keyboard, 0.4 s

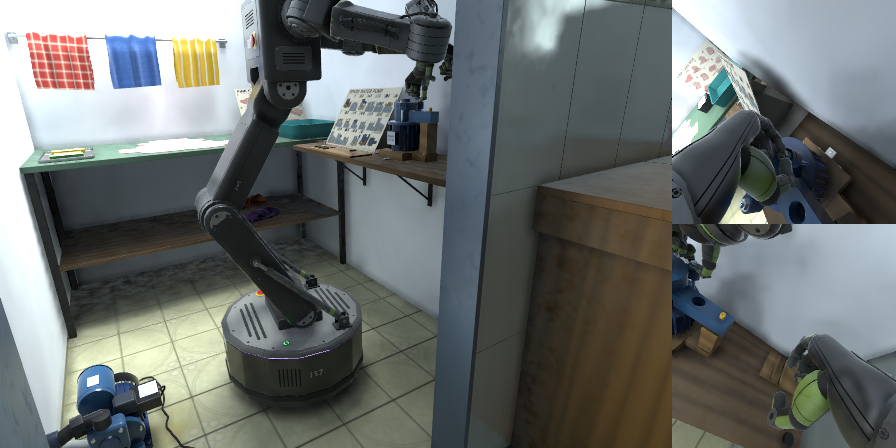R 323 -9 1331, 0 100 0, 87 0 50, 23, tips 17 21 106, 17 73 107, 6 44 74, -10 40 66, -21 39 60. L 321 59 1618, 0 100 0, 21 0 -98, 3, tips 18 -34 106, 18 -59 107, 6 -43 72, -10 -40 64, -21 -39 58. Base. Camera 1027, -1 32 95, 100 3 0

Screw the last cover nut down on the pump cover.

L> d1 w2 e47 x3 thumb 0 -2 -1 index 0 2 -1 middle 0 0 -4 ring 0 0 -4 little 0 0 -3
